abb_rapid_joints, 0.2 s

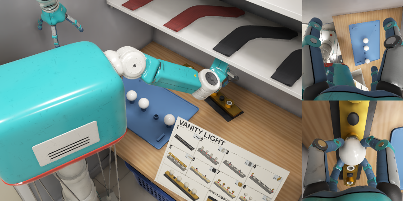R joints -29 54 43 64 61 -88 -106, 68 -782 95, 1 3 -100, 61 79 3, 46, tips 0 -30 123, 29 0 123, 0 29 123, -30 0 123. L joints 153 20 -95 94 133 -59 -117, 272 -140 510, 32 -19 -93, 78 -50 37, 126, tips 0 73 123, 73 0 123, 0 -73 123, -73 0 123. Torso joints 606. Base. Camera -698 70 1157, 58 -36 -73, -51 -86 2
T_ROB_R: MoveAbsJ [-28.6,54.5,43.4,64.2,60.6,-88.0,-106.5], vmax, fine, tool0;
T_ROB_R: g_MoveTo 45.7;
T_ROB_R: Set_thumb [0.0,-29.7,123.0];
T_ROB_R: Set_index [28.6,0.0,123.2];
T_ROB_R: Set_middle [0.0,29.4,123.1];
T_ROB_R: Set_ring [-30.5,0.0,123.1];
T_ROB_L: MoveAbsJ [153.4,20.3,-94.5,94.1,133.2,-59.1,-117.2], vmax, fine, tool0;
T_ROB_L: g_MoveTo 126.1;
T_ROB_L: Set_thumb [0.0,72.7,123.1];
T_ROB_L: Set_index [72.8,0.0,123.1];
T_ROB_L: Set_middle [0.0,-72.8,123.1];
T_ROB_L: Set_ring [-72.8,0.0,123.1];
Set_torso [605.7];
Set_base [0.0,0.0,0.0];

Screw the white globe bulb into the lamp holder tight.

T_ROB_R: MoveAbsJ [-26.9,53.0,45.6,64.3,57.3,-89.5,-84.6], vmax, fine, tool0;
T_ROB_R: g_MoveTo 30.0;
T_ROB_R: Set_thumb [0.0,-17.5,119.2];
T_ROB_R: Set_index [11.1,0.0,116.5];
T_ROB_R: Set_middle [0.0,13.0,117.2];
T_ROB_R: Set_ring [-12.4,0.0,117.2];
T_ROB_L: MoveAbsJ [153.4,20.3,-94.5,94.1,133.2,-59.2,-117.2], vmax, fine, tool0;
